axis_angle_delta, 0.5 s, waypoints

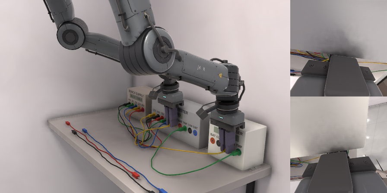R 480 -197 66, 10 1 -99, 6 -100 0, 10. L 464 81 67, 10 1 -99, 7 -100 0, 10. Base. Camera -226 -906 476, 49 84 -25, 87 -50 1

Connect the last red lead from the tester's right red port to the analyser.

right position: -0.1 0.0 0.1; rotation: 0.38 0.92 -0.02 0.4; gripper: 2.5
left position: -0.1 0.0 0.1; rotation: 0.35 0.74 -0.58 0.3; gripper: 2.5
base: 0.0 0.0 0.0
